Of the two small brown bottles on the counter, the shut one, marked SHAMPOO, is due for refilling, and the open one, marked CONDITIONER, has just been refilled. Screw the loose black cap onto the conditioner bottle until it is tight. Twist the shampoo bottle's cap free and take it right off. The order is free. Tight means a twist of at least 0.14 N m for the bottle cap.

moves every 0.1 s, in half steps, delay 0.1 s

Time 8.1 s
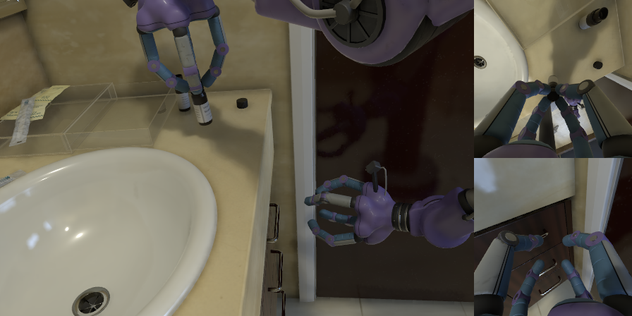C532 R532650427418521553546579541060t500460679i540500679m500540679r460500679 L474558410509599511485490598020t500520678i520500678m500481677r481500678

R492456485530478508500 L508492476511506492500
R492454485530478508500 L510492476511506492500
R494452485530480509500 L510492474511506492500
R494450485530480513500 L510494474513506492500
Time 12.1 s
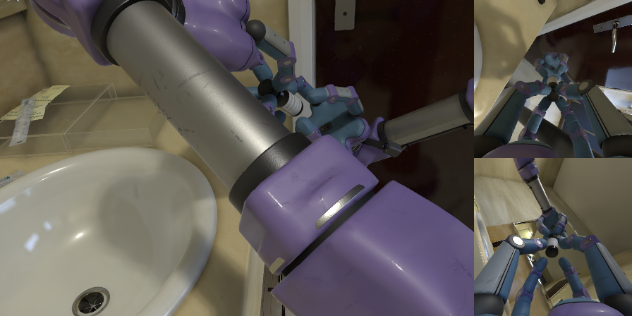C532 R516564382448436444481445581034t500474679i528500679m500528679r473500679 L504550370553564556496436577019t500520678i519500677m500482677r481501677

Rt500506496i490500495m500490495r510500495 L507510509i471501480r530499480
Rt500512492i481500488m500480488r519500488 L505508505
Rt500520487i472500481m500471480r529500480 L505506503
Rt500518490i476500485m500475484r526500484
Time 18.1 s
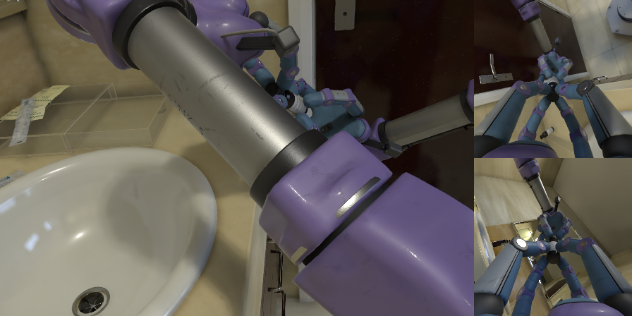C532 R516564382448436444481445581029t500477677i523499677m498526678r475499677 L505551372553564556532546417019t500520678i519500678m500481677r481500677

Rt500483501i517501501m501515500r484501501 Li483503490m499515492
Rt500489501m501510500r489501501 Lr516497491
Rt500496501i504500501m501503501 Lt500490494i483502490
Rt500499501i501500501 Lm498515492
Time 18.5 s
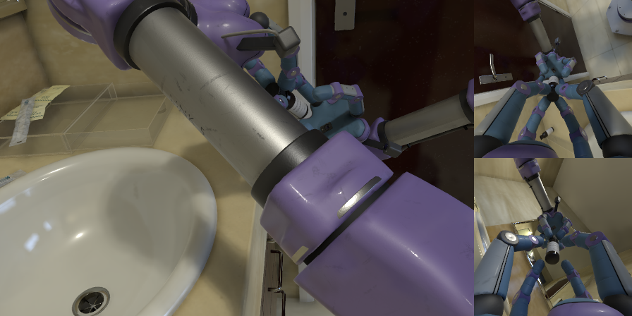C532 R516564382448436444481445581059t500461678i539500678m499540678r460500678 L505551372553564556532546417020t500520678i520501678m501481678r481499677

hold
Lt500490495i483502491r515498492
hold
hold
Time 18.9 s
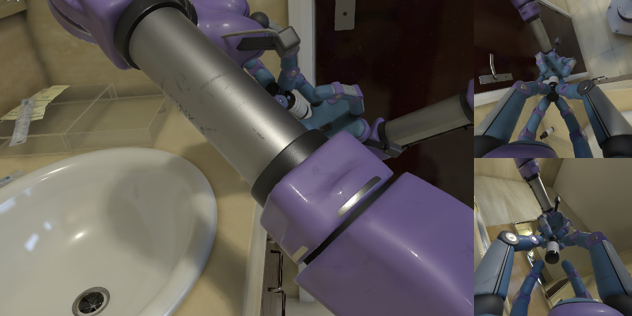C532 R516564382448436444481445581060t500460679i540500679m500540679r460500678 L505551372553564556532546417020t500520678i520501678m500481678r481499677

L495494497
L483480484
L471470480500500502500
L459472498499500508500
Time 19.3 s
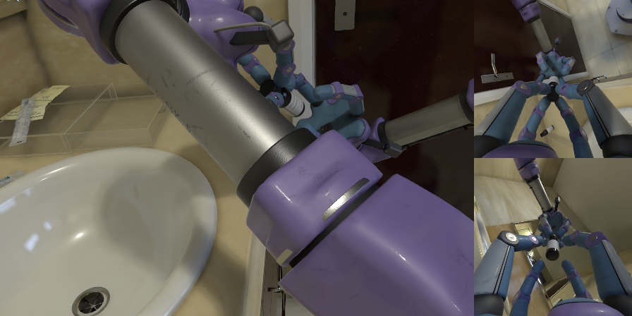C532 R516564382448436444481445581060t500460679i540500679m500540679r460500678 L502547369552565556532546417020t500520678i520501678m500481678r481499677

L454482529497500517500
L452498558492500524500i483501491r515499492
L457512576488500526500
L462522583484502527500
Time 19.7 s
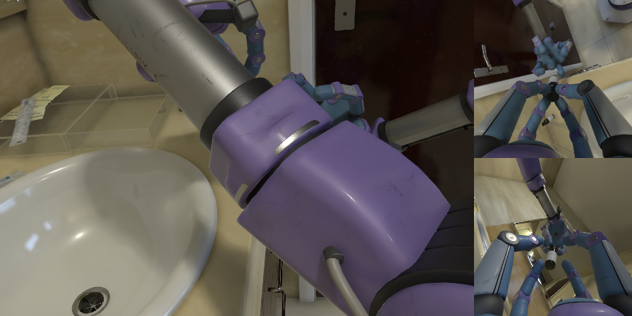C532 R516564382448436444481445581060t500460679i540500679m500540679r460500678 L492547379542575552524546414020t500520678i520500678m500481678r481500677

L464526583480504527500
L468528580478504528500
L474530577476504526500
L477530574473502524500
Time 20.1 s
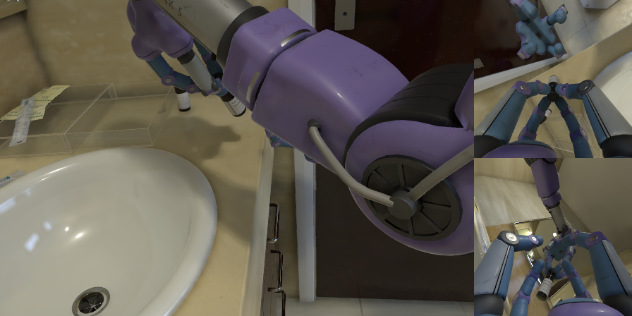C532 R516564382448436444481445581060t500460679i540500679m500540679r460500678 L484553396529588537514535407020t500520678i520500678m500481678r481500677

L479528572473502522500
L481526570473504522500
L482526566473504522500
L485524561475504522500
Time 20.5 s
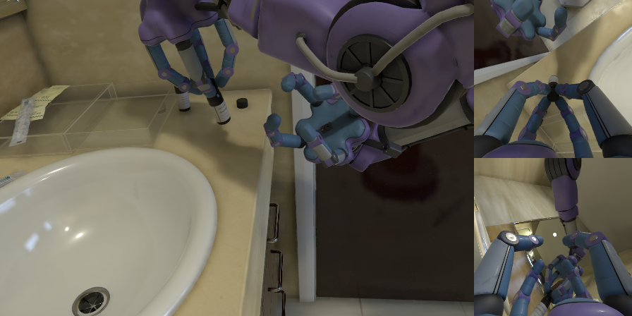C532 R516564382448436444481445581060t500460679i540500679m500540679r460500678 L479560410517597517507516402020t500520678i520500678m500481678r481500677

L487524557477504524500
L490522550479504523500
L492520542483504521500
L496512525
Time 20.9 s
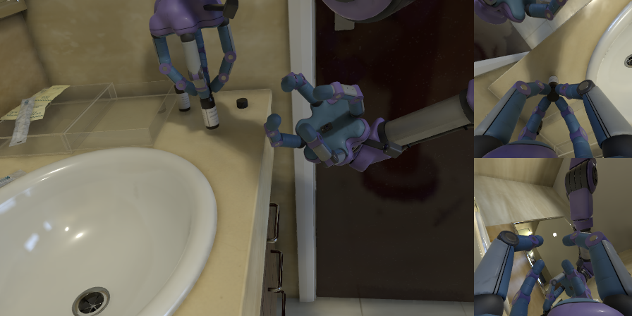C532 R516564382448436444481445581060t500460679i540500679m500540679r460500678 L476565420503600501502501400020t500520678i520500678m500481678r481500677

hold
hold
L502500502500500502500
hold
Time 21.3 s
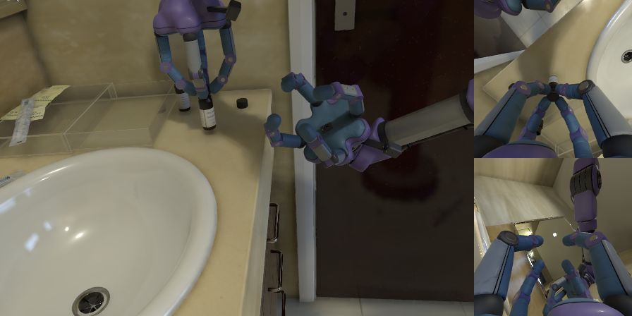C532 R516564382448436444481445581060t500460679i540500679m500540679r460500678 L476565421500600500502500400020t500520678i520500678m500481678r481500677

hold
Li483501490m499514492r515498492
L500502500t500488493i479501487m499518490r518498489
L500508500t500481489i470501480m499527483r528498482
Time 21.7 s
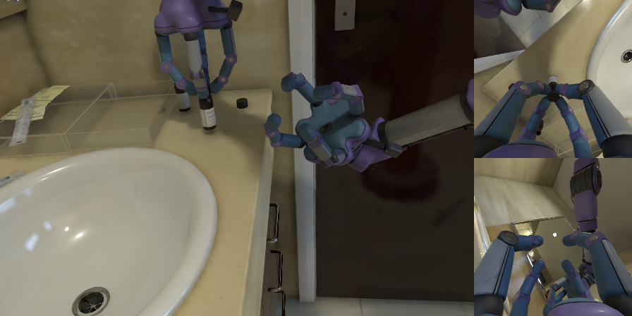C532 R516564382448436444481445581060t500460679i540500679m500540679r460500678 L476565421500600500502500400020t500520678i519500678m500481677r481500677

L500516498t500480488i469501479m499528481r529498481
L500514498m499528481
L500510500
L500508502
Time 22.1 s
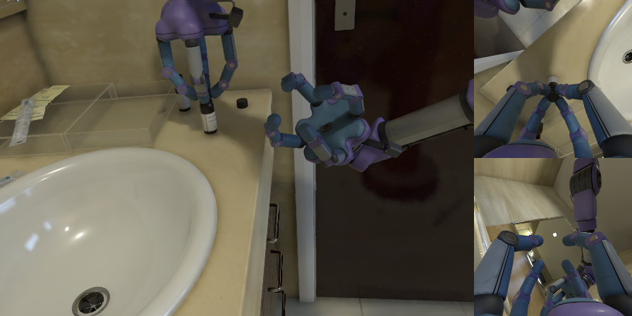C532 R516564382448436444481445581060t500460679i540500679m500540679r460500678 L476568421500600500502500400019t500519677i519499677m500481677r481500677

L500510500
L500512500
L500516500
L500520498
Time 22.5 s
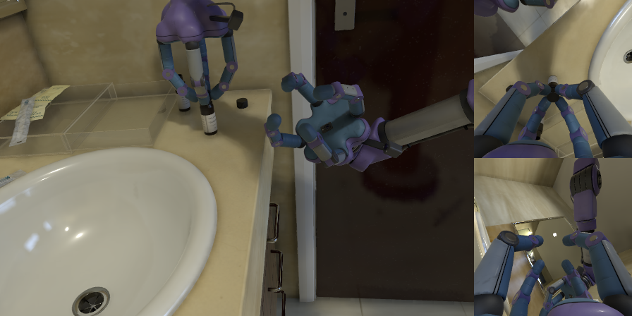C532 R516564382448436444481445581060t500460679i540500679m500540679r460500678 L475569422500600500502500400018t500519677i519499677m500482677r481501677

L502522498500496500500
L501522496500476500500i471501481m500529481r529499481
L501522496500454498500
L501522496500434498500
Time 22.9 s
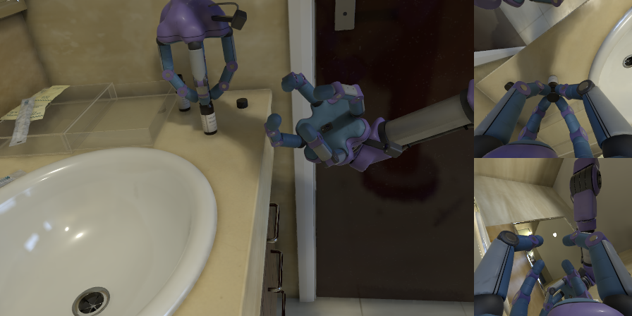C532 R516564382448436444481445581060t500460679i540500679m500540679r460500678 L475569422500600501519501402018t500519677i519499677m501482677r482501677

L501522496498422498500
L503522495498414498500
L501522494500408498500
L503522493500406500500
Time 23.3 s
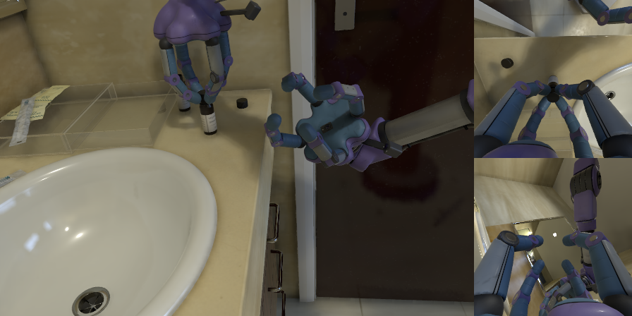C532 R516564382448436444481445581060t500460679i540500679m500540679r460500678 L475569422500600501573501431018t500519677i519499677m501482677r482501677

L503522493498408498500
L503522495498408498500
L503522495500408498500
L503522493500408498500
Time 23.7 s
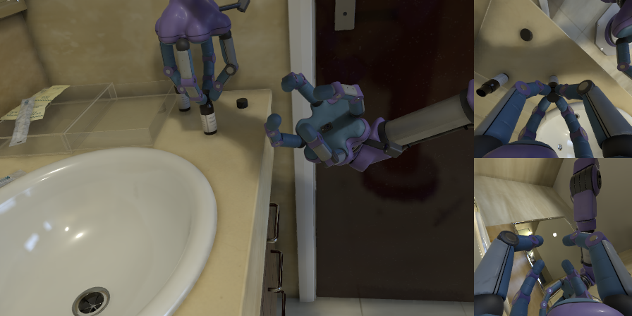C532 R516564382448436444481445581060t500460679i540500679m500540679r460500678 L475569422500600501600500493018t500519677i519499677m501482677r482501677

L503522493498406498500
L503522495498406498500
L505522495498408498500
L505522495500408498500
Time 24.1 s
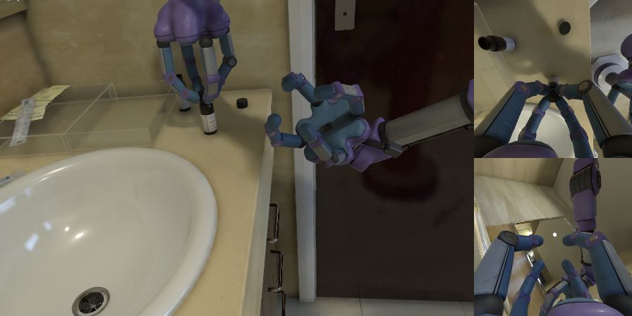C532 R516564382448436444481445581060t500460679i540500679m500540679r460500678 L475569421500600501582500558018t500519677i519499677m501482677r482501677

L505522495500414500500
L503522495498446498500
L503520495498480498500
L503514495
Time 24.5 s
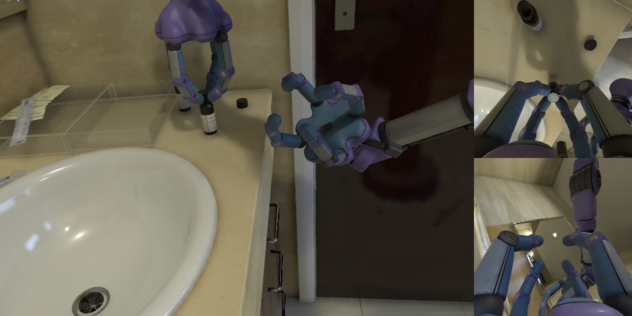C532 R516564382448436444481445581060t500460679i540500679m500540679r460500678 L475569421500600501552500586018t500519677i519499677m501482677r482501677

L503508495
L503504495
L504498497
L502490498
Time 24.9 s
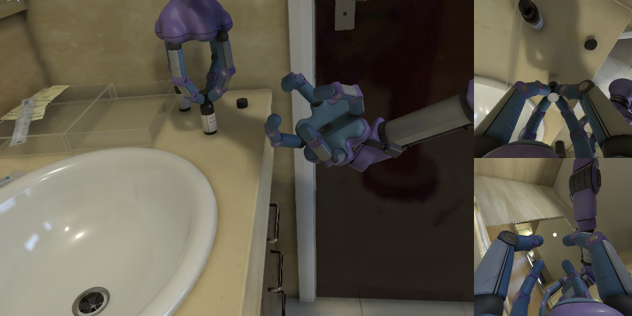C532 R516564382448436444481445581060t500460679i540500679m500540679r460500678 L476568421500600500552500586018t500519677i519499677m500482677r481501677

L500484500
L500478500
L500472500
L500470500
